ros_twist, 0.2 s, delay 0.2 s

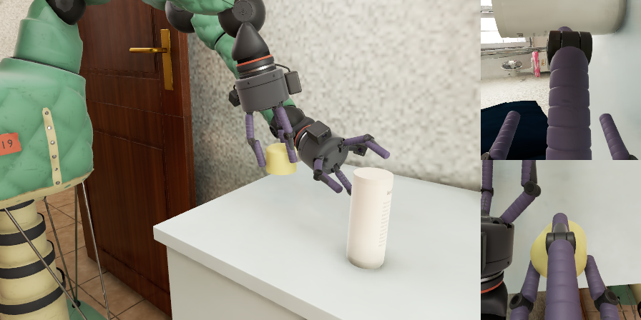R 649 248 128, 22 15 -96, 27 -96 -9, 54. L 786 309 87, 90 -35 -26, -39 -38 -84, 102. Camera 1012 -275 319, -63 72 -30, 76 65 -1

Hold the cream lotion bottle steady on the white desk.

right_twist: {linear: {x: 0.094, y: -0.118, z: 0.050}, angular: {x: 0.00, y: 0.00, z: 0.00}}
right_gripper: {position: 0.025}
left_twist: {linear: {x: 0.081, y: -0.146, z: -0.025}, angular: {x: 0.00, y: 0.00, z: -0.27}}
left_gripper: {position: 0.102}
